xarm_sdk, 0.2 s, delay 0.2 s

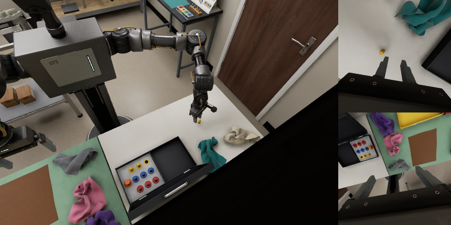R 547 -175 1304, 0 0 -100, 0 -100 0, 110. L 493 528 948, 13 5 -99, 37 -93 0, 34. Base. Camera 880 98 1835, -47 28 -84, 45 89 5
right.set_servo_cartesian([546.7, -175.0, 1303.6, -180.0, 0.0, 0.0])
right.set_gripper_position(850)
left.set_servo_cartesian([492.7, 527.6, 947.5, 179.7, -8.0, 21.9])
left.set_gripper_position(263)
base.move(0.0, 0.0, 0.0)

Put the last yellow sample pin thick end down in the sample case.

right.set_servo_cartesian([546.9, -175.2, 1303.5, -180.0, 0.0, 0.0])
left.set_servo_cartesian([477.4, 570.9, 899.3, 180.0, -8.2, 24.6])
